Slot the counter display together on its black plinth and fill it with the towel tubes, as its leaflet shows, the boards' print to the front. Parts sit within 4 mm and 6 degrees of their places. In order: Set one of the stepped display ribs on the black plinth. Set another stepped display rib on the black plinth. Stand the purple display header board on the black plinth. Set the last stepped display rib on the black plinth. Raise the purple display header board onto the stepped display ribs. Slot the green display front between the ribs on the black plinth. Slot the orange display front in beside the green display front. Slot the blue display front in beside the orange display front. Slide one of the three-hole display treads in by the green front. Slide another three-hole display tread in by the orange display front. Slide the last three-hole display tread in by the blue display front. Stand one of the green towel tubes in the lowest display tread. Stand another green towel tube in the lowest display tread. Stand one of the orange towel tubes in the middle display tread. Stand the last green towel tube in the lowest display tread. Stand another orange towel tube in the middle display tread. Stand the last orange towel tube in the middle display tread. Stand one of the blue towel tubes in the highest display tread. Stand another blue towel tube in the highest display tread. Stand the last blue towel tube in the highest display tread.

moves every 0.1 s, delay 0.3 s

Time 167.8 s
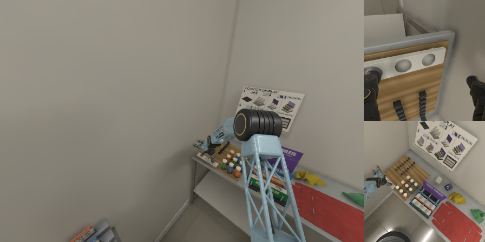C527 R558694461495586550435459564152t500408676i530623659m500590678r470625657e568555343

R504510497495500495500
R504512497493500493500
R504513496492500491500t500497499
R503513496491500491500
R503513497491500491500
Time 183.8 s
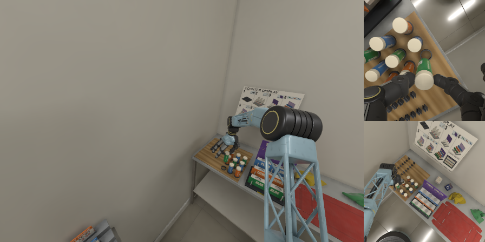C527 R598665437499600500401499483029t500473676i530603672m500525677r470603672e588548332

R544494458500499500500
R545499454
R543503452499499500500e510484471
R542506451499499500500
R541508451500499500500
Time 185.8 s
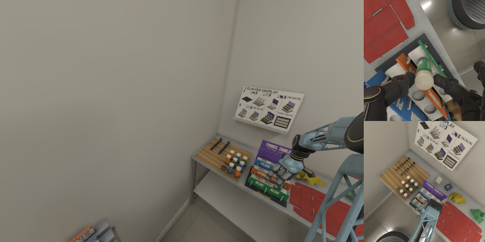C527 R666671378499600500403499477029t500473676i530596676m500525677r470596676e614536299

R500501499
R500503500
R500504500
R500504500
R500503500
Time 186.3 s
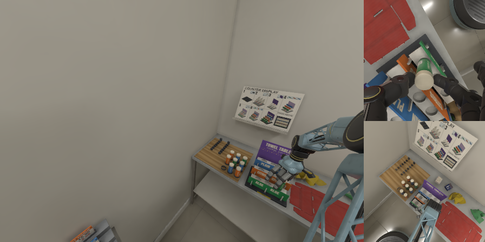C527 R666672378500600500402500478029t500473676i530596676m500525677r470596676e613536300

hold
hold
hold
R500502500t500505499m500493499
R500504500t500499500m500499500
R500503500m500500499
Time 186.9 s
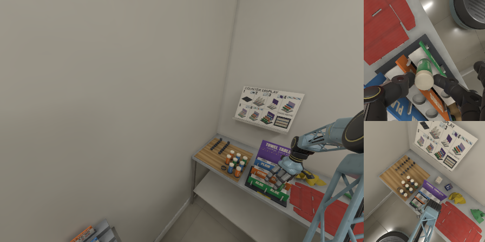C527 R666673378500600500402500478029t500473676i530596676m500525677r470596676e614537300

R500501500500499500500t500499500m500500499
Rt500499500m500501500
Rt500499500m500501500
Rt500498500m500501500
R500498500t500499500
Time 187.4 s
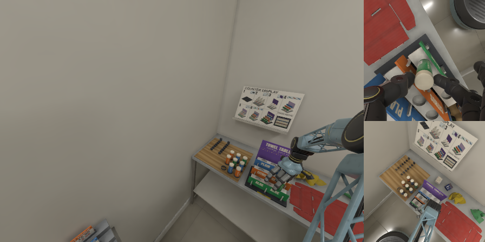C527 R666675378500600500403500477032t500471676i530596676m500527677r470596676e614537301

R500489500t500496500i500507497m500503500r500507497
R499479501i500517490m500504500r500516491
R497469506i500519488r500517490
R494466514499501500500i500518488r500516489
R489472527i500513491r500513490
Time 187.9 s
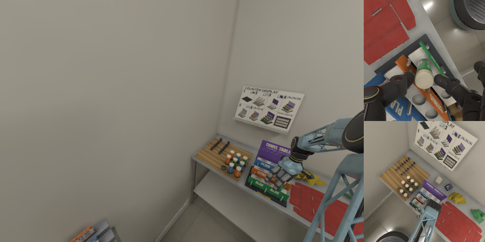C527 R666672378500600500403500477037t500468676i530600674m500529678r470600674e613536299

R482483538500502500500i500508494r500510492
R473497545i500504497r500507495
R465507548500502500500i500502498
R457515546500502500500
R454518543i500501499
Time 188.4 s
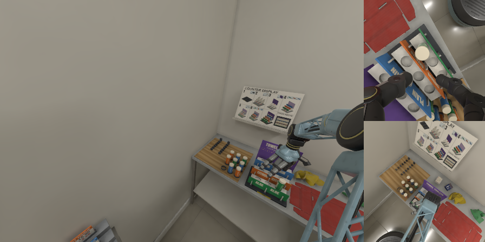C527 R660658391500600500402500479042t500466676i530623659m500531678r470622659e608536304

R454518542501501500500i500503497
R456518544
R458519546501501500500e485521535
R460521545i500504496e485524536
R465524542e488526533
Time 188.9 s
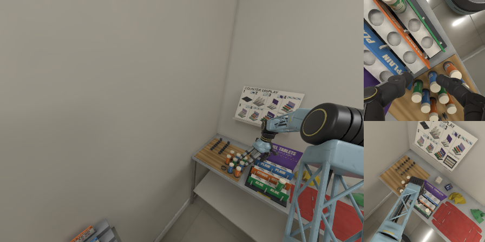C527 R637666416500600499402500482042t500466676i530622659m500531678r470624657e603545322

R472525535501501500500e491525529
R483523522e495519520
R493518510e499511511
R499510502
R500503500
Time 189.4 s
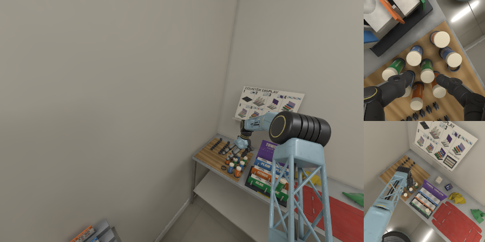C527 R618679438500600499401500484042t500466676i530622659m500531678r470624657e596558338

R500500499
hold
hold
hold
R500504500
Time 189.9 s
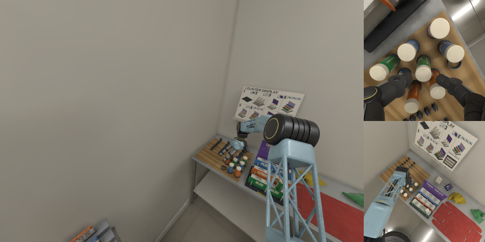C527 R617683439500600500401500484042t500466676i530622659m500531678r470624657e597559339

R501509500
R501512500
R500511500t500502500i500503497m500499501
R500510500t500505500m500496501
R500508500t500509500m500492500
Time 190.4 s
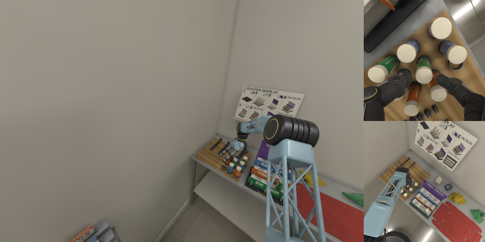C527 R617686439500600500401500484042t500466676i530622659m500531678r470624657e597561340

R500505500t500505500i500503497m500494500
Rt500505500m500494500
Rt500502499m500496499
Rt500506498i500501499m500491497r500497502
R500499500t500509497i500497503m500485495r500493506
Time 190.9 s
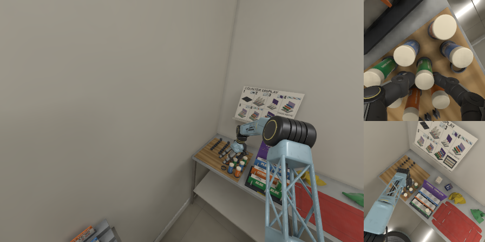C527 R617689440500600500401500484030t500472676i530621661m500526678r470624657e598562341

R500490500t500510497i500493505m500485495r500493506
R499479500t500510497i500492506m500485495r500492506
R497464497i500492506r500492506
R495455494t500510497i500492505r500492506
R493451486500499501500i500495503r500492505
R493454477499498501500i500497502r500493505
R501465468i500495503r500495503
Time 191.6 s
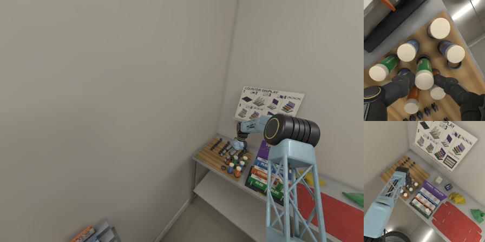C527 R616678439500600500401500484029t500473676i530611668m500525678r470613667e596555336

R511479462499499501500
R525491455499499501500i500498501r500499500
R535497451500499501500i500498501r500498501
R539503450500499501500r500497501
R541507452499498500500i500498501r500496502
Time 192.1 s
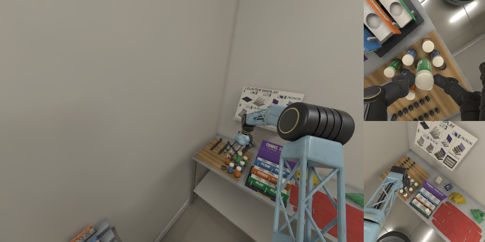C527 R618660423499600500402499481029t500473676i530603673m500525678r470604672e595540319

R544512456499498500500
R546514460i500498501r500496502
R545515467500499500500
R539515474
R526514485
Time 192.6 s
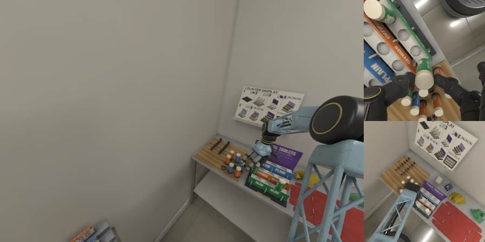C527 R640663397498600500402499478029t500473676i530601674m500525678r470600674e604535305

R513512493499500499500i500499500r500498501e504504504
R505507498e499502505
Ri500498500
Ri500497501
Ri500496501
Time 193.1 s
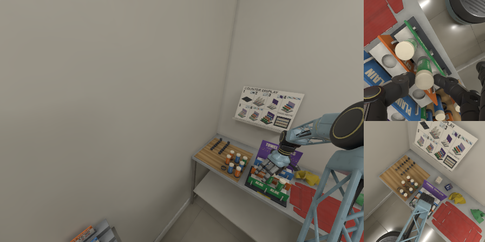C527 R655671387499600500403499477029t500473676i530599675m500525678r470597676e609537304

hold
R499500500
R498501500499500499500
R498502501
R499502501
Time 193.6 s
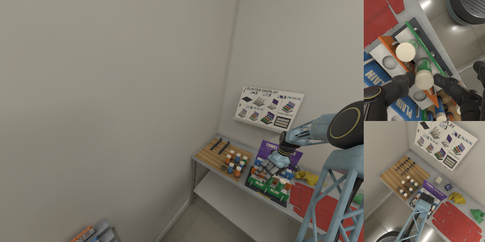C527 R655671388499600500403499478029t500473676i530594676m500525678r470596676e609537305

R500503500
R500504500
R500504500
R500503500
hold
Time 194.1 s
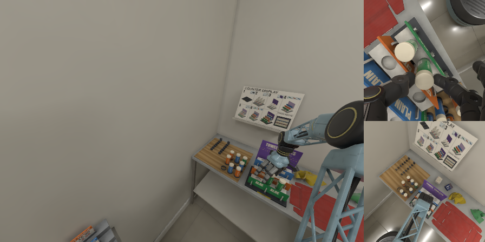C527 R655672388500600499403500478029t500473676i530594676m500525678r470596676e609537306

hold
hold
R500502499t500505499m500492498
R500504499t500499500m500499500
Rm500501500
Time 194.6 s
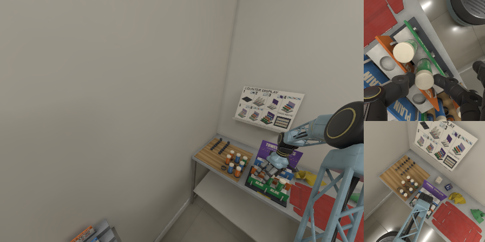C527 R655674388500600499403500478029t500473676i530594676m500525678r470596676e609538306

R500501500
Rt500499500m500501500
Ri500502499m500501500r500502499
Rt500497500i500504498m500503500r500504498
hold
Ri500506498r500505497
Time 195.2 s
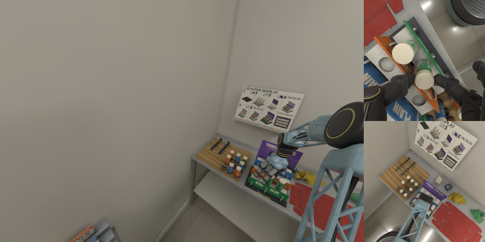C527 R655675388500600499403500478033t500471676i530594676m500527679r470596676e609538306

R500499500i500516492r500514491
R499493501t500497500i500519489m500502500r500516490
R498487505i500516489r500516489
R494487519500499500500i500512491r500512491
R489492534500498500500i500508493r500509493
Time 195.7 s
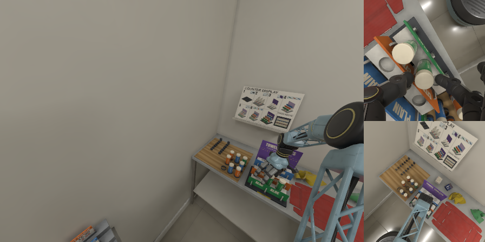C527 R655674388500600499403500478038t500468676i530608670m500530679r470607670e609538306

R479496545500498500500
R469496549501498500500i500502498r500503498
R459496547501498499500i500503497
R452499543i500503497
R451503544i500505496
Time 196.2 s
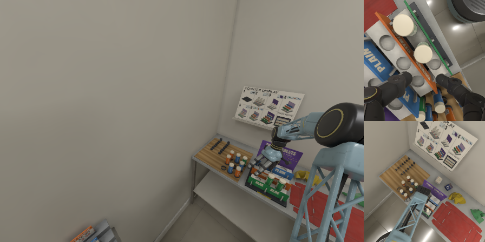C527 R648669403500600499403499475043t500466676i530620661m500532679r470624658e607542315

R453507547501499500500i500503497r500502498
R456514549
R459519548501499500500i500505496
R464521545i500505496r500503497
R471521538501499500500
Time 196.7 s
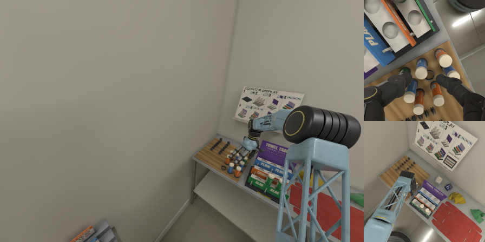C527 R623671429500600499404500473043t500466676i530620661m500532679r470623659e598551331

R482519525i500503497
R491515513
R497508504
hold
hold
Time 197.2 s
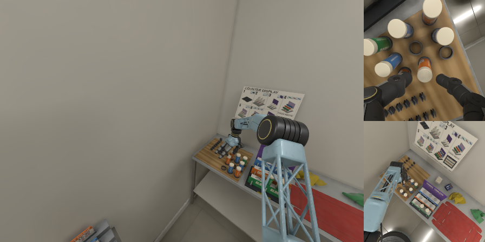C527 R607681448501600499404500472043t500466676i530624658m500532679r470623659e593565345

R501499500500500501500
hold
hold
R500504499
R500509499
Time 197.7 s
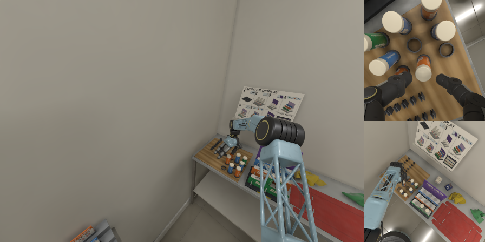C527 R607683449500600500404500472043t500466676i530625657m500532679r470623659e593565345

R501511500
R500510500t500502500m500497500r500502498
R500510499t500506500m500494500
R500509499t500509500m500494500
R500505500t500506500m500494500
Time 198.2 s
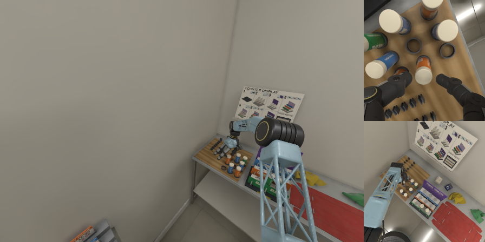C527 R607686449500600500404500472043t500466676i530625657m500532679r470622659e594567346

Rt500506500m500494500
Rt500503499i500499501m500494498
R500501500t500506498i500494505m500489496r500500499
Rt500510496i500493506m500484494r500496504
Ri500492506r500493506
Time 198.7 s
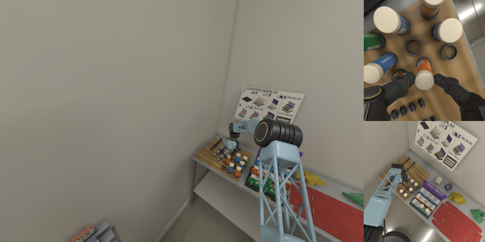C527 R607689449500600500404500472030t500472677i530625657m500526679r470621660e594568347

R500495500t500511497i500492506m500484495r500493505
R500485500i500492506r500493505
R503472496i500492505r500493505
R509461490500499500500i500492505r500493504
R517455483i500492505r500495503e501473477
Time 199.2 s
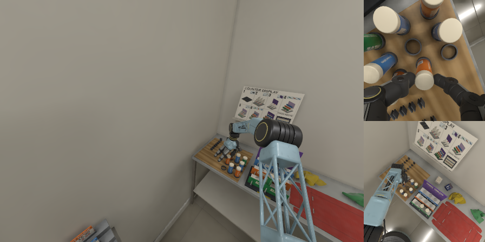C527 R607688449500600500404500472028t500473676i530614665m500525678r470613667e594567346

R524454475500499500500i500492505r500497502
R531457468500499500500i500492505r500495502
R536462464499499501500i500493503r500497502
R541470461499499501500
R543480460i500497501r500497501
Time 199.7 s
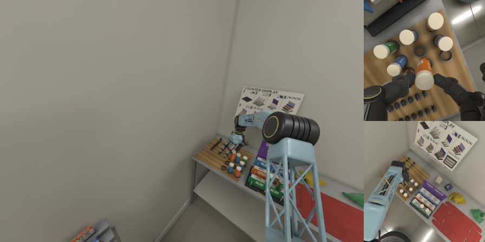C527 R615666440500600501404500470028t500473676i530602673m500525678r470605672e596552332

R545488458499499500500i500498501r500499500
R546494457r500499500
R547497457500499500500r500497501
R547496457500499500500
R548497459499499500500r500496502
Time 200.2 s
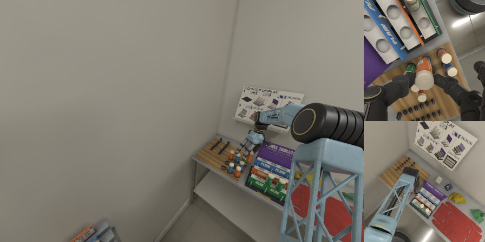C527 R638654418499600500405499468028t500473676i530595676m500525678r470600674e604541316

R550500463499498500500
R549506468
R544511473
R531515482500500500500
R516517491
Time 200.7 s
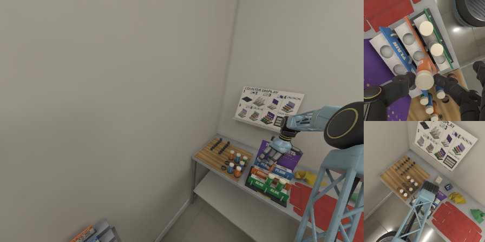C527 R665653396499600500406499466028t500473676i530595676m500525678r470596676e613538304

R505513497
R501506500
R500501500
hold
hold
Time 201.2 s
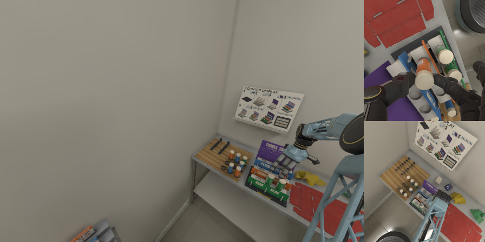C527 R676661389499600500406499466028t500473676i530595676m500525678r470596676e618541303

R499501500499500500500
R499503500
R499505501499500500500
R499505500
R500504500
R500503500
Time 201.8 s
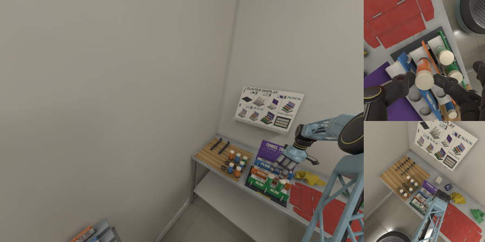C527 R676662389499600499406499466028t500473676i530595676m500525678r470596676e619542304

hold
hold
hold
R500502500t500505499m500492498
R500505500t500499500m500499500
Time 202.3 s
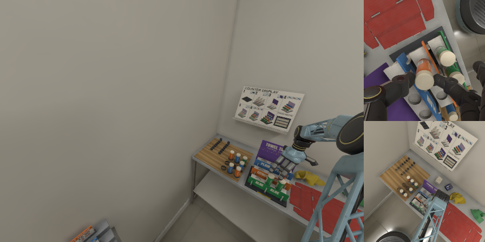C527 R676664390499600499406499466028t500473676i530595676m500525678r470596676e619542305

Rm500501500
hold
Rt500499500m500501500
hold
Rt500496500m500504500
hold
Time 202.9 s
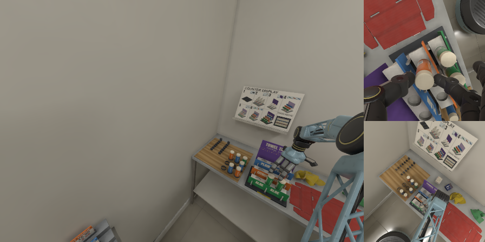C527 R676665390499600499406498466033t500471676i530595676m500527679r470596676e619543305

Ri500506497r500505497
Rt500499499i500516491m500500499r500517491
Ri500520489r500519489
Rt500501500i500519487r500516490
Ri500514490
Ri500505496r500505496
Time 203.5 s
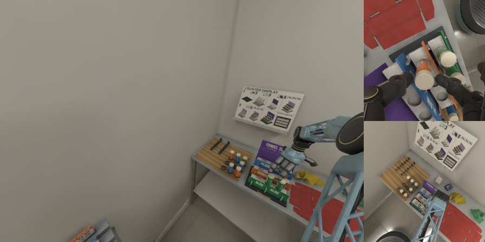C527 R676665390499600499406498466039t500468676i530609669m500530678r470611668e619543305

R500494500t500498500m500503500r500507494
R499483500i500505496r500507494
R496471502i500504496m500502500
R492461506500502500500
R484464513500503500500t500499500i500504496
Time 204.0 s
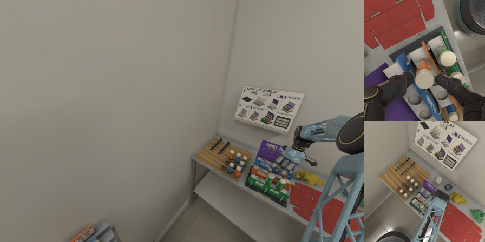C527 R676662390499600499406498466041t500467676i530621660m500532678r470622659e618542304

R475476520500504500500i500503497
R465493527500506500500
R456508533500506501500
R451519537500505500500i500503497
R450525538500504500500e483510528
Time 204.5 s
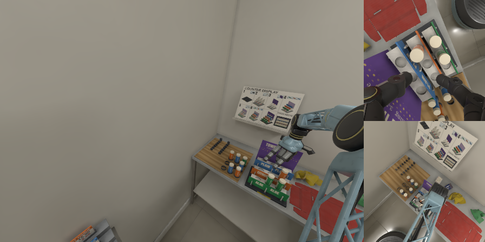C527 R665647398499600499404499472043t500466676i530620661m500532678r470624657e611538305

R450526539500503500500i500503497
R452525540i500503497
R457523543i500506494
R464521546501501499500
R478520544
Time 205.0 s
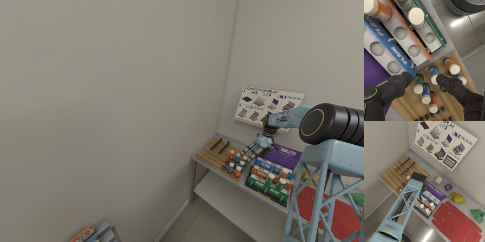C527 R638660419499600499402498479043t500466676i530618663m500532678r470625657e603544320

R497521536501501500500
R517524526501502500500
R531529519501502499500
R531529512501502499500
R520525505
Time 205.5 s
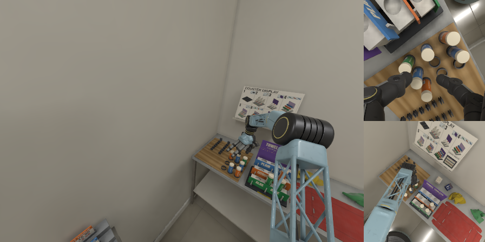C527 R631672440500600499402499481043t500466676i530619662m500532678r470625657e602560337

R509516500
R503507500
R501501500501500500500
hold
hold
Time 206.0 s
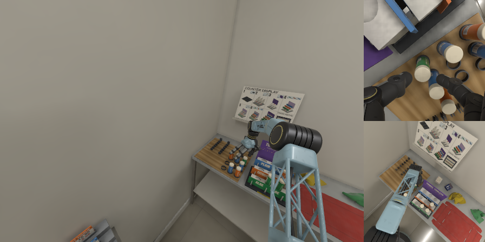C527 R640683444500600499401500483043t500466676i530619662m500532678r470625657e607569342

R500504500
R500509501
R500511501
R500511501t500502500m500498500
R500510500t500506500m500495500
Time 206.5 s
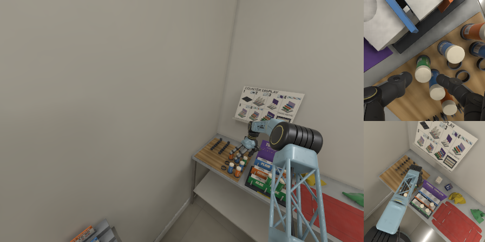C527 R640684444500600500401500483043t500466676i530619662m500532678r470625657e607570343

R500509499t500509500m500492500
Rt500505500m500495500
R500501500t500505500m500495500
Rt500502499i500505495m500496499
Rt500506498i500503498m500490497r500497503
